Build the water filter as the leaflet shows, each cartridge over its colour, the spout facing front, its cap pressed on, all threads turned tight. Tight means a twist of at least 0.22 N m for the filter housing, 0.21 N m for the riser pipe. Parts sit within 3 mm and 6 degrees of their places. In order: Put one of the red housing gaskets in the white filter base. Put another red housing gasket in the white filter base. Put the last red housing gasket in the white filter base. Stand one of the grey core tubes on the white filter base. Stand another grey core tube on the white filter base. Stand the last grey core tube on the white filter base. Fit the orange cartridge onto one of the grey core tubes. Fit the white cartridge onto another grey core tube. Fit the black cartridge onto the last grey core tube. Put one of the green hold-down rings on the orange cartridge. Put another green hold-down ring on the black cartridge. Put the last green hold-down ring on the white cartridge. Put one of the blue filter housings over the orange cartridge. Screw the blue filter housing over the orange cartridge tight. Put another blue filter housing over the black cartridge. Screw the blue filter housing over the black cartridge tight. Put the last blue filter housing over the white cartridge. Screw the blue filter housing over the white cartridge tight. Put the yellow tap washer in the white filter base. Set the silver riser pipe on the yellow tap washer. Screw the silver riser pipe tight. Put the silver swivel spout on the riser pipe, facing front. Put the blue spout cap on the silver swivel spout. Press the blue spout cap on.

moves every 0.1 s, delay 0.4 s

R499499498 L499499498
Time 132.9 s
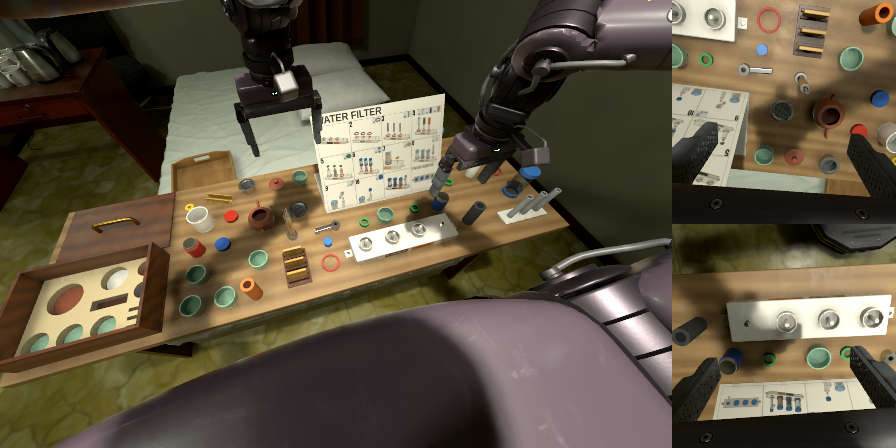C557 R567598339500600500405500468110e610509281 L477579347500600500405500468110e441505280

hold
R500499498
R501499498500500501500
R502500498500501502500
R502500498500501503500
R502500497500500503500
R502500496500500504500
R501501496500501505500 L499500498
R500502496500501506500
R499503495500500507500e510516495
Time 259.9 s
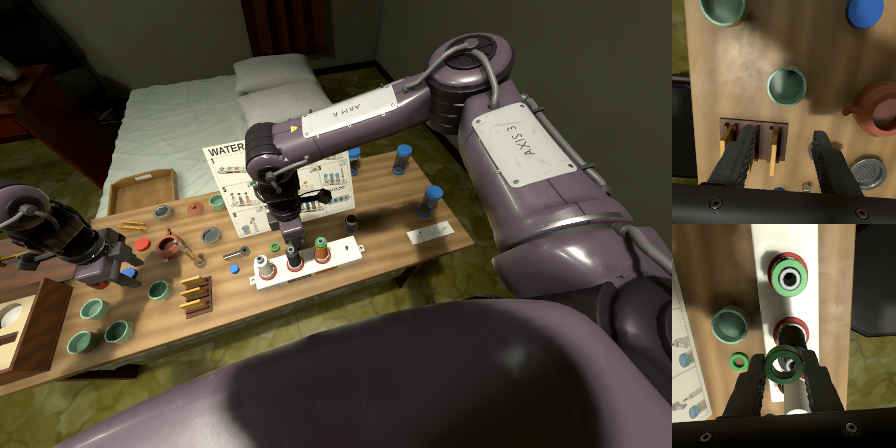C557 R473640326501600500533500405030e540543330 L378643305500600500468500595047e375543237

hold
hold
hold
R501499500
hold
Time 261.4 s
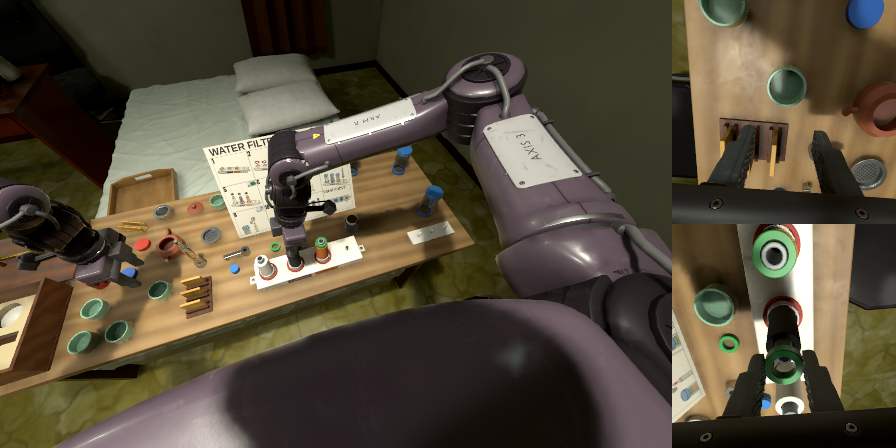C557 R472643325479597493532500405030e559549332 L378643305500600500468500595047e375543237

R497500498501500499500
R499502499503500491500
R501503499504500486500
R502503500505500484500
R503503500506500483500
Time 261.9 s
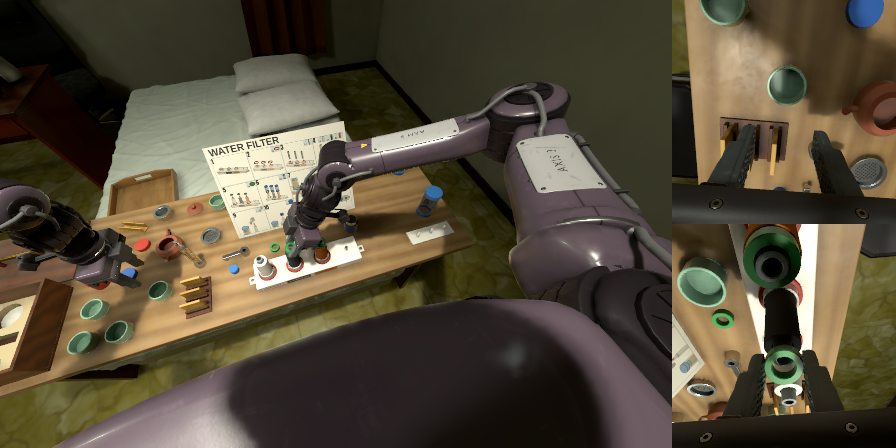C557 R470645324457589486532500405030e569555331 L378643305500600500468500595047e375543237

R503504500506500482500
R502506499506500484500
R501507499505500486500e460495495
R501504499503500492500
hold
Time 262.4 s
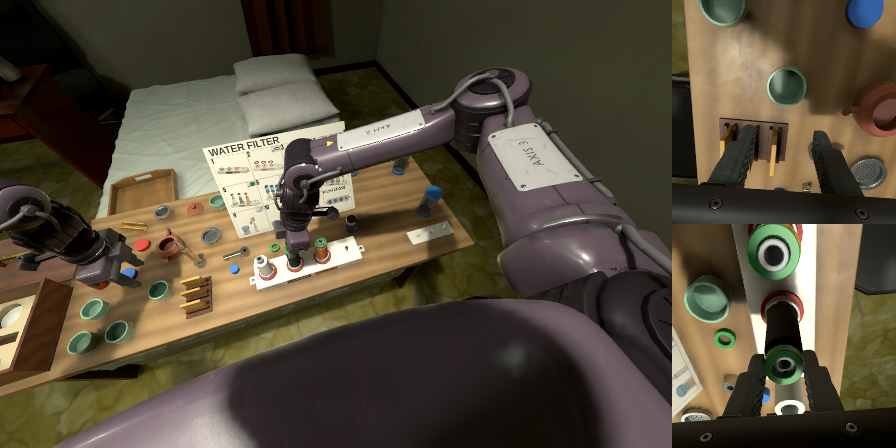C557 R471647324483598494532500405030e549550332 L378643305500600500468500595047e375543237

hold
hold
hold
R501500499500500500514 L512499501500503500500
R502499500500499500500 L526500503500507500503
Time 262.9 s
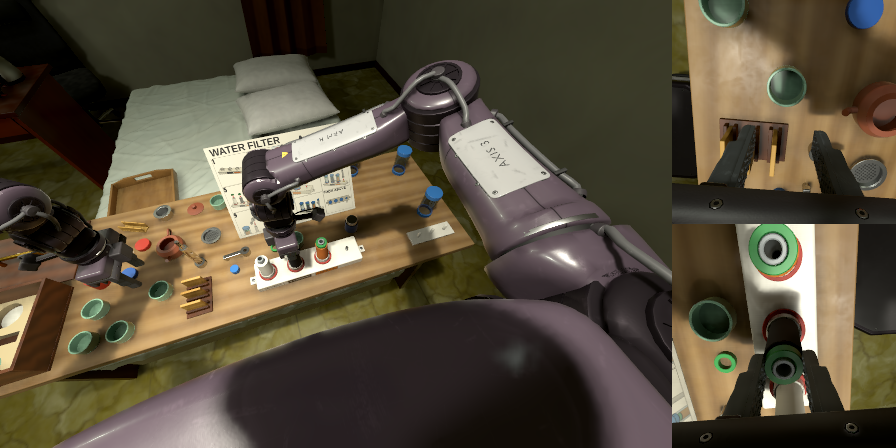C557 R471649325500600500532500405030e538549330 L379643305500600500468500595047e376543237

R507491502500495500500 L541500506500511500500
R515482506500490500540 L551500509500513500500e508496525
R528479513500481500532 L555501513500514500500
R540481518500473500500 L554504515500515500500
R545488521500468500500 L553508518500515500500
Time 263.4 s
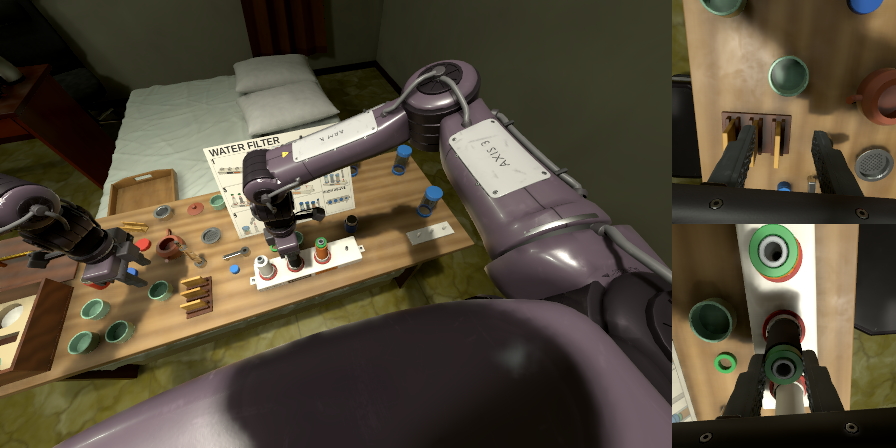C557 R472649325500600500534500406033e540548331 L386644306500600500475500597047e376543241

R547495522500465500500e538484497 L551510520500515500500e522503542
R548499522500465500500e537486495 L548513522500515500500e527504543
R548501522500465500500e536489493 L546514525500515500500e530507543
R548502522500465500500e534491492 L545516527500514500500e534511541
R548501522500465500500e535498491 L544517529501514500500e537513538
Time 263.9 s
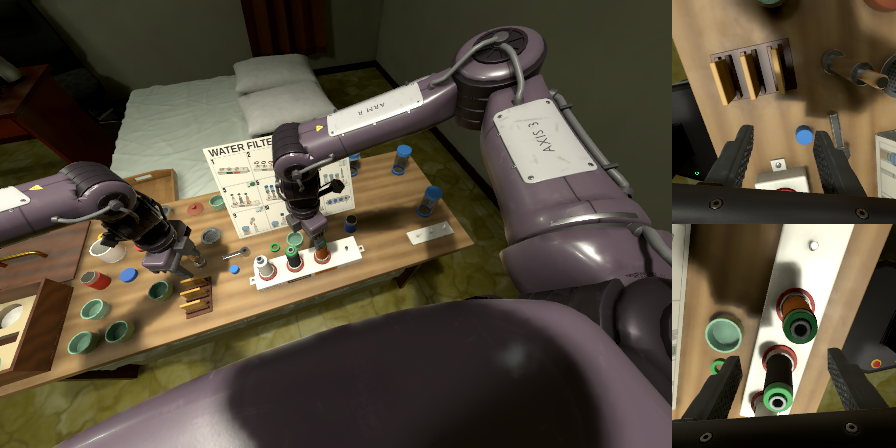C557 R489641334500600500572500431072e558538331 L414647315500600500502500600050e384543260

R547501522500465500500e538510491 L541518531501514499500e541514535
R547502522500465500500e536514490 L538518531500513500500
R548502522500464499500e532514489 L531516527501511500500
R548502522501464499500e527508488 L522512520501508500500
R546501522501465500500e524509488 L510506510501504500500
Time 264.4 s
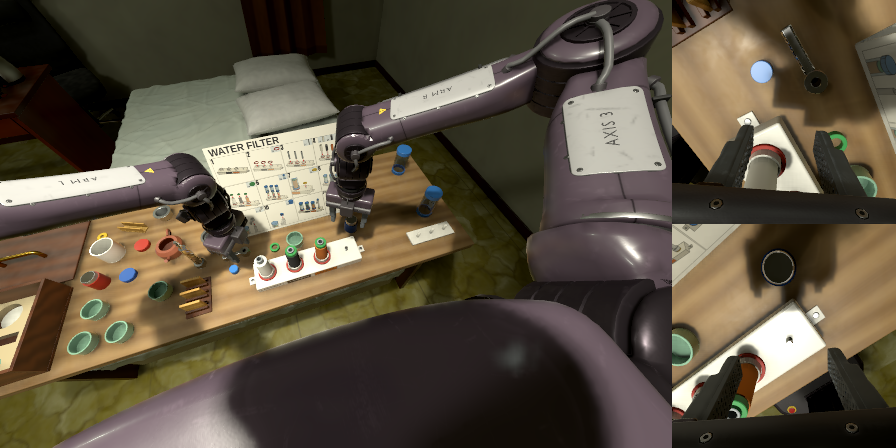C557 R515641346500600500599500490072e579536326 L439655330500600500530500595050e403548281

R545500522500465500500e520508489
R546501521500465499500e517508490
R546501522501464500500e514507491
R547501522501464500500e510506493
R547501522500465500500e506506496
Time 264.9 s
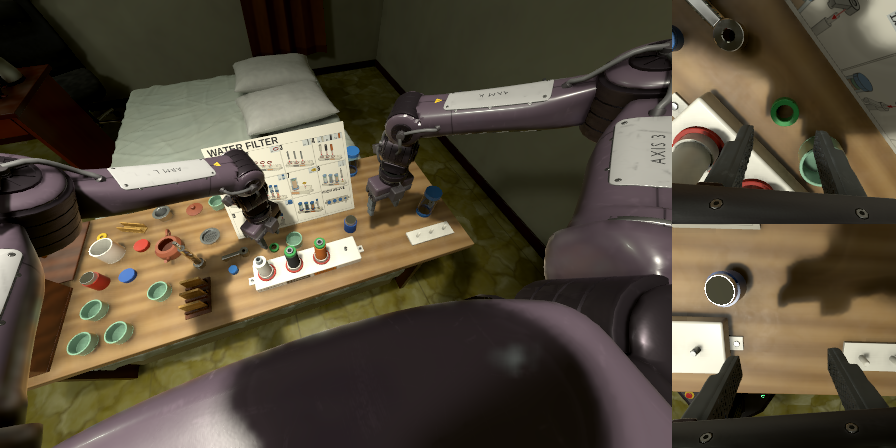C557 R541643359500600500585501553072e595541318 L451662341499600500544500590050e415553288

R546501522500465499500e502505499
R545501521501465499500e501505500 L499499499
R537500517501470500500
R527500512500478500500
R515499506500488499500
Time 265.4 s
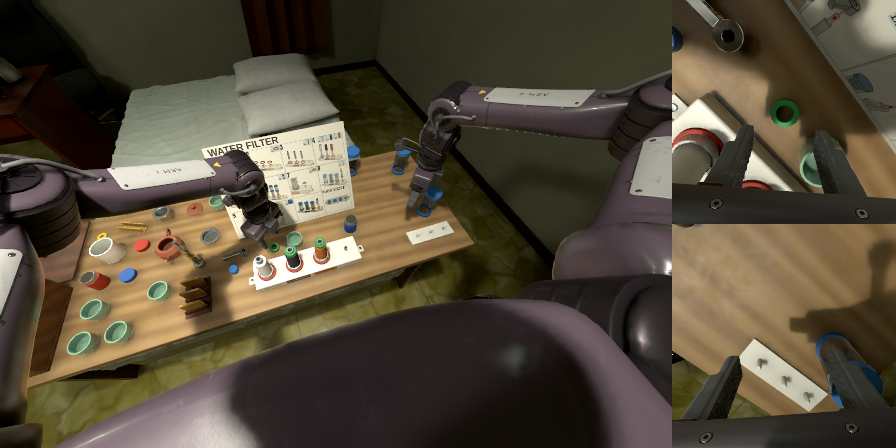C557 R567644373499600500534501594072e602544314 L450662341500600500544500590050e415553289

hold
hold
hold
hold
hold
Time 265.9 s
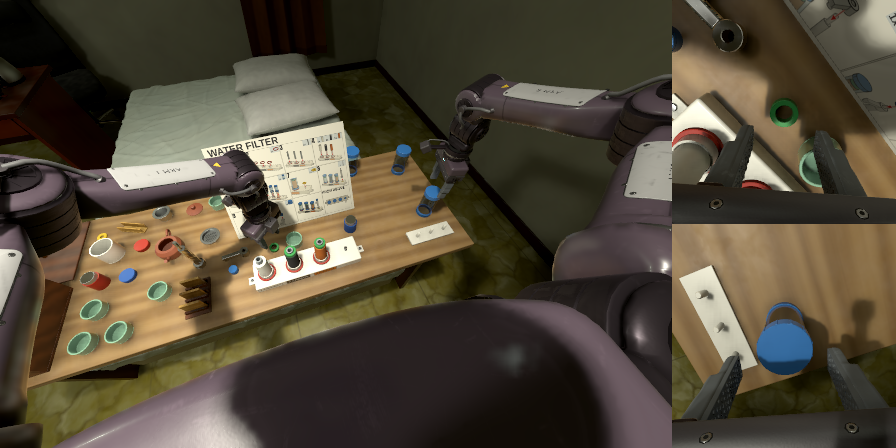C557 R582644380500600500493500600072e601545314 L450662341500600500544500590050e415553288

R499499498 L499499499
R498499498 L498500499
hold
L499499498
hold
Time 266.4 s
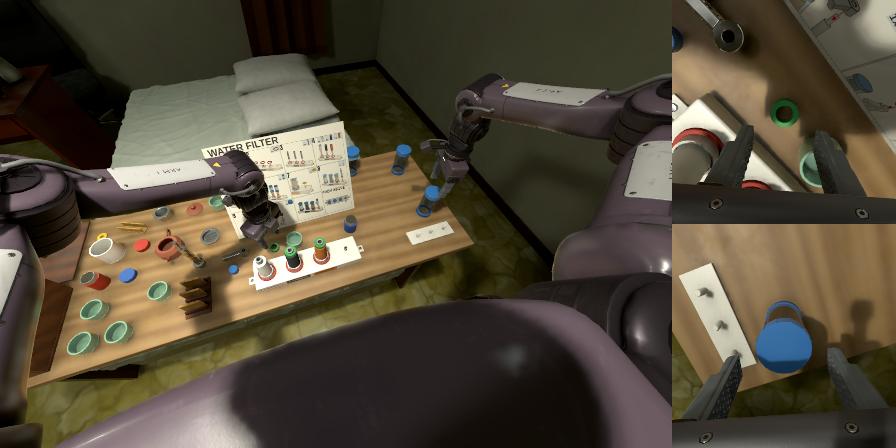C557 R582644380500600500494500600072e602545314 L450662341500600500544500590050e415553289

hold
L500520499
L500538499
L500534498
L499519499
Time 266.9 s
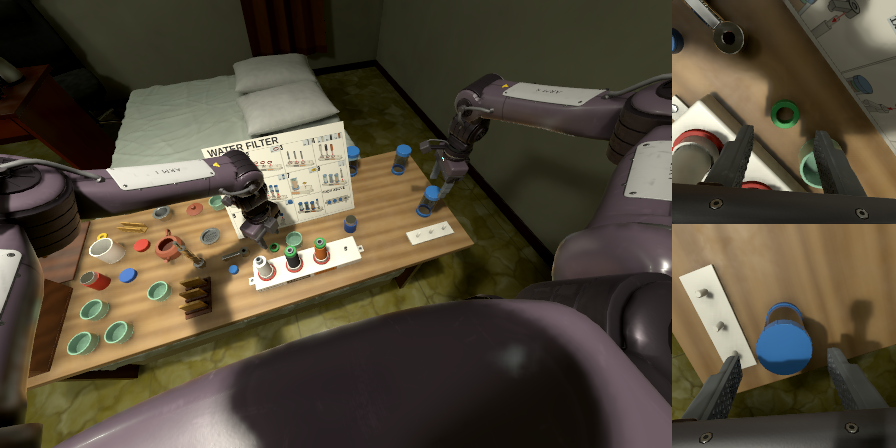C557 R582644380500600500494500600072e602545314 L450662341500600500544500590050e415553288

L499511499
L500507498
L499503499
hold
hold
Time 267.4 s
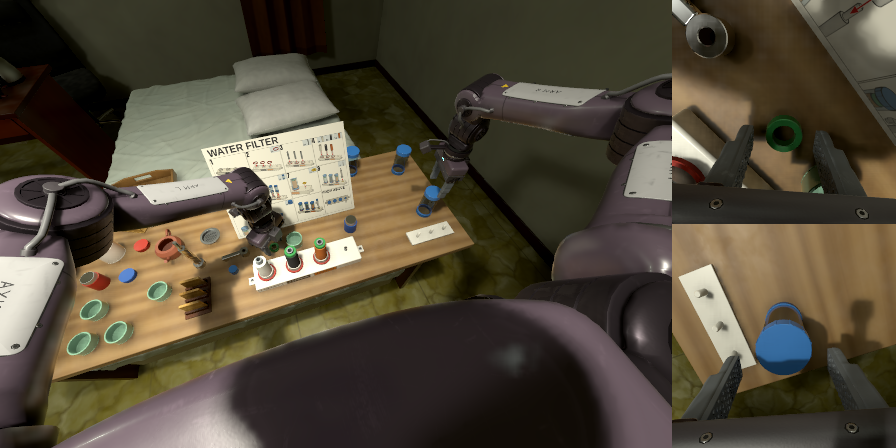C557 R582645380500600500494500600072e602545314 L450676341500600500544500590050e419562289

L500499498500500499477
hold
hold
hold
hold
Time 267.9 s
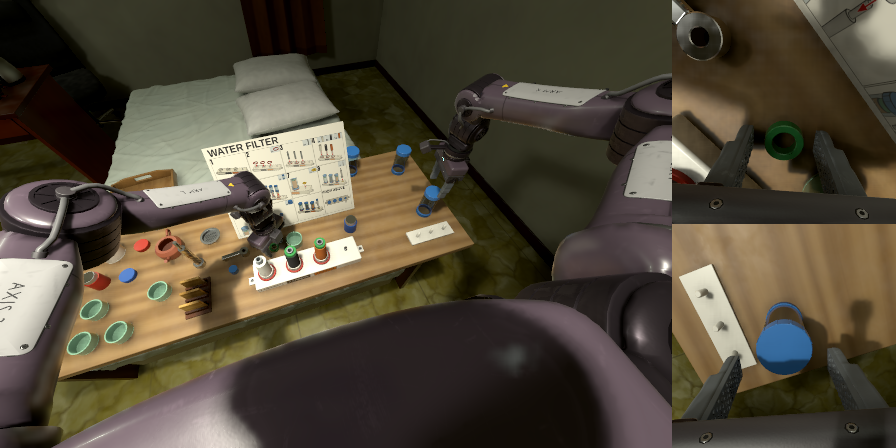C557 R582644380500600500494500600072e602545314 L450678342500600500544500590050e419563289

hold
L500499499500500500494
hold
hold
hold
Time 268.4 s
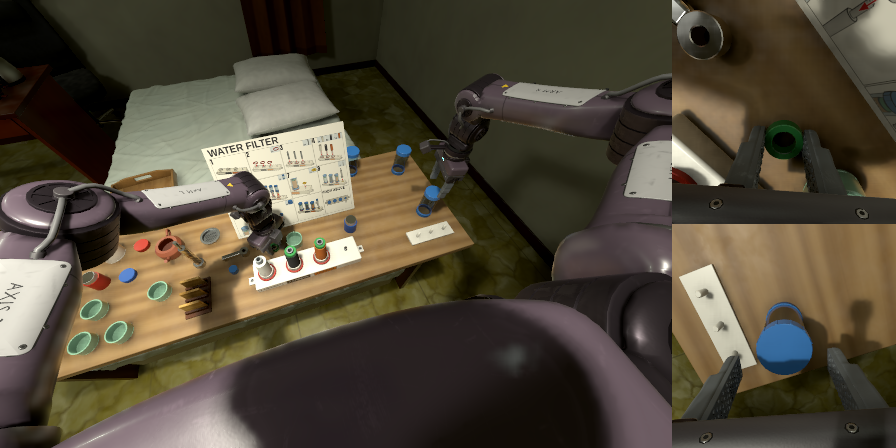C557 R582644380500600500494500600072e602545314 L450678342500600500544500590031e419563289

L499489498
L499478498
L499468499
L499462497500499500500
Re496500503 L499458490500492500500e488474495
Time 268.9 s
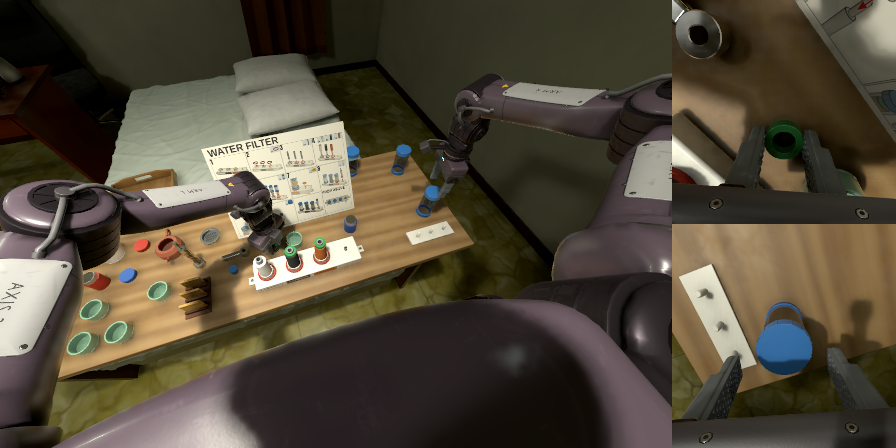C557 R582644380500600500494500600072e602545314 L450677341500600500544500590030e418562289

L499456482499485500500
L499455478499481500500
L498457475500478500500
L498466467500472500500
L499477462499466500500e480493484
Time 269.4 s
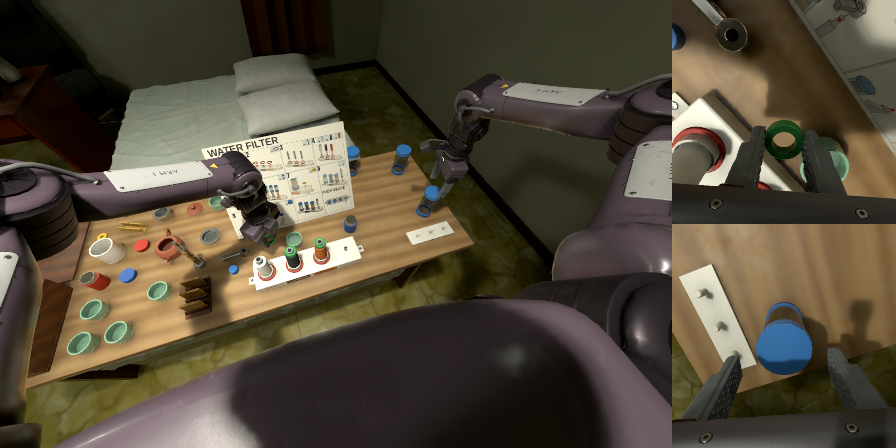C557 R582645380500600500494500600072e602545314 L450658339500600500536499593030e410549286

L499491464499468500500e487492488
L499500472499474500500e493496493
L499502484499485500500
L499501494
hold
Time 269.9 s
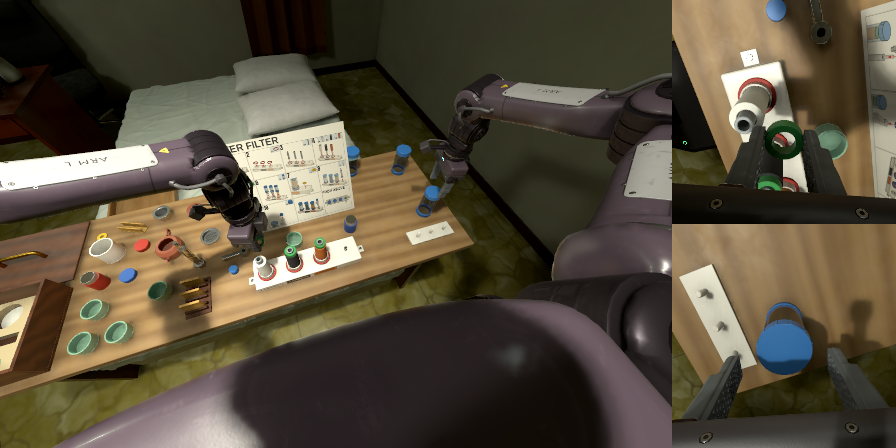C557 R582644380500600500494500600072e602545314 L450640323500600501486499599030e398542277

hold
L499503498503500492500
L498506497506500484500
L497506497507500481500
L497505498507500481500
